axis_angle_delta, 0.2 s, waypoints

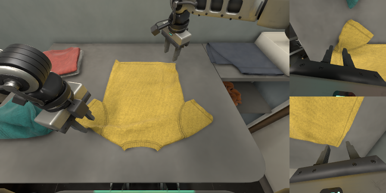R 589 -116 862, 18 -1 -98, 84 53 15, 51. L 270 175 837, 1 -10 -99, 96 -28 3, 30. Base. Head 0 53. Camera 115 0 1172, 61 0 -80, 0 -100 0

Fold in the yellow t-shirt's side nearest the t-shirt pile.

right position: -0.1 2.9 0.0; rotation: -0.25 -0.31 0.92 8.2; gripper: 4.8
left position: 0.4 0.7 0.1; rotation: 0.15 -0.15 -0.98 9.7; gripper: 3.3
base: 0.0 0.0 0.0
head: 0.1 0.0
